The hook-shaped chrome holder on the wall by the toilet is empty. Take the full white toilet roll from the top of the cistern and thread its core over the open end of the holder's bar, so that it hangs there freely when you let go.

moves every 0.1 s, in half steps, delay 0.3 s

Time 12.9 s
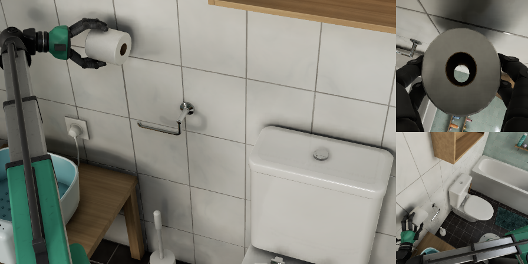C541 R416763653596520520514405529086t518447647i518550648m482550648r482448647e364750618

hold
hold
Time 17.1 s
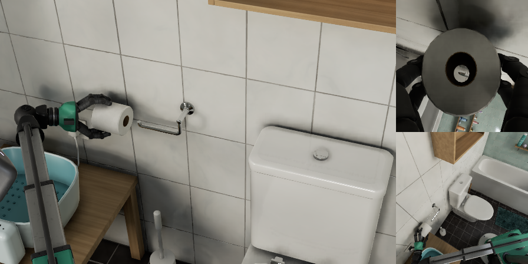C541 R413835657596519520512406531086t518447647i518550648m482550648r482448647e361823620

R532502489
R538502488496498500500
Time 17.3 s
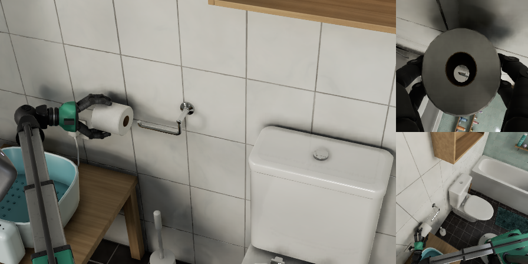C541 R413835656596519520512406531086t518447647i518550648m482550648r482448647e361823620

R539500486
R539500486
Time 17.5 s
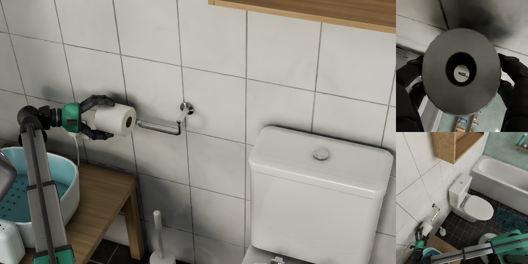C541 R416835655596520521512406532086t518447647i518550648m482550648r482448647e364823619

R545500483
R552500480
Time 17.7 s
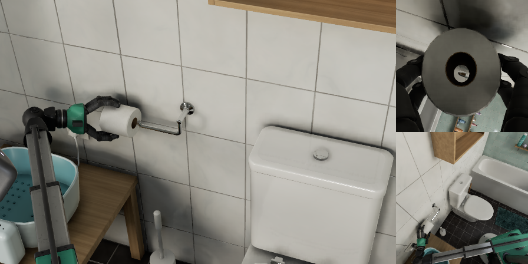C541 R421836654596520521512407534086t518447647i518550648m482550648r482448647e368823617

R555498479
R556498480
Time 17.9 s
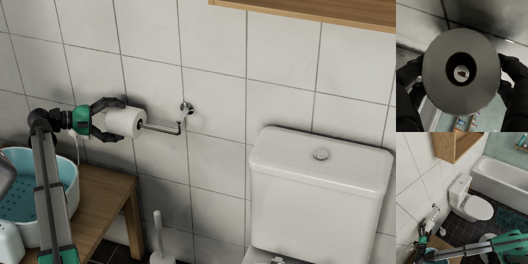C541 R425836652596520521512407534086t518447647i518550648m482550648r482448647e372823616

R557500478
R555500479
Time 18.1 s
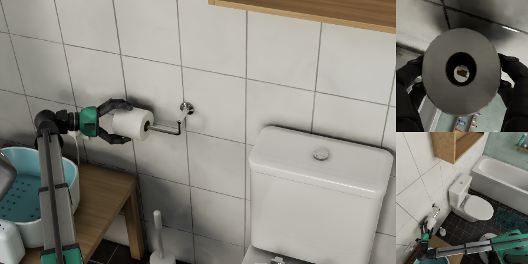C541 R431836650596520521512407534086t518447647i518550648m482550648r482448647e377823613

R549500480
R540500484
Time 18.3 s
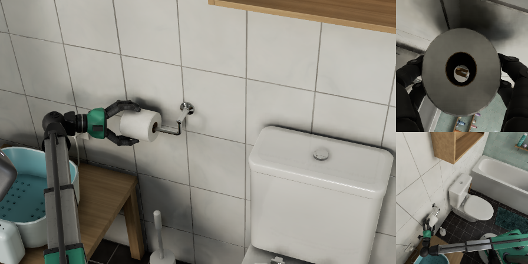C541 R439835647596520521512407534086t518447647i518550648m482550648r482448647e385823609

R532502489497500501500
R523506493495500501500
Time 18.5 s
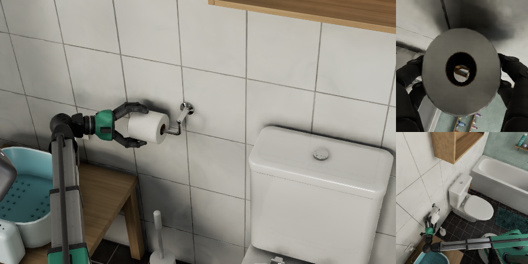C541 R445835644596520521512407534086t518447647i518550648m482550648r482448647e391823607

R512510496491500504500
R507514497488500504500
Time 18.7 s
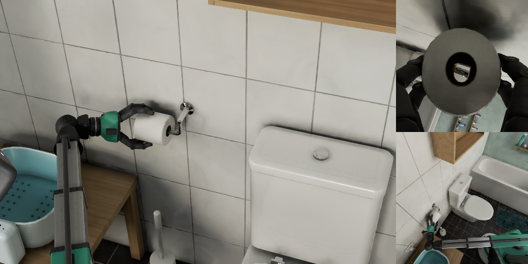C541 R449836643596520521512407535086t518447647i518550648m482550648r482448647e394823606

R504512498488500504500
R501508498492500502500
